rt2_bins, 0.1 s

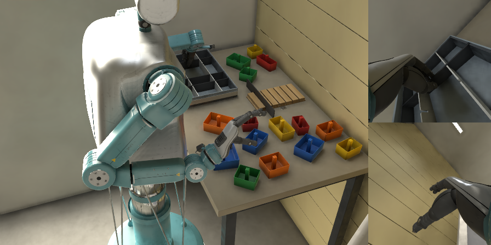R 307 -269 292, 99 0 -10, 10 0 99, 96, tips 15 -12 123, 21 106 124, 4 106 125. L 367 575 42, -8 9 -99, 0 -100 -9, 9, tips 15 -34 124, 21 -58 125, 4 -58 125. Base. Camera -184 -1142 1107, 23 75 -62, 95 -31 -3

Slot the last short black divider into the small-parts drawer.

0 128 128 128 128 128 128 0 128 128 128 128 128 128 128 128 128 128 128 130 128 128 128 219 128 128 128 128 128 128 128 128 128 128 128 128
